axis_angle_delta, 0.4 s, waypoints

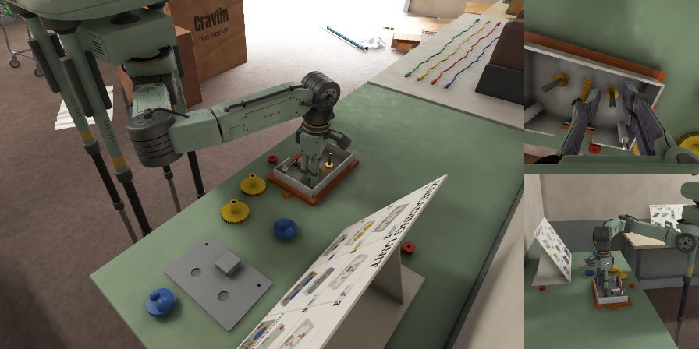R 700 128 32, 0 0 -100, 26 -97 0, 36. Base. Camera 1060 -445 622, -52 54 -66, 74 67 -3

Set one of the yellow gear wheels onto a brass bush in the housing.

position: -0.9 -0.8 5.6; rotation: 0.11 -0.64 -0.76 5.9
base: 0.0 0.0 0.0
